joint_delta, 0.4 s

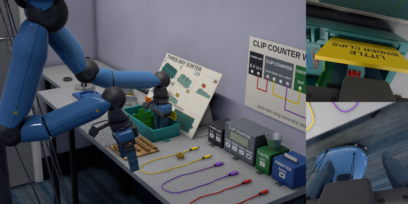R joints 6 -27 137 1 -98 -6, 303 -236 139, 21 0 -98, 0 -100 0, 94. L joints -1 26 58 0 -84 13, 587 203 24, 0 0 -100, 19 -98 0, 34. Torso joints 761. Base. Camera -109 -1547 851, 33 88 -35, 94 -35 0

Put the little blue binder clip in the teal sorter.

L502485638500377498500 B500500500
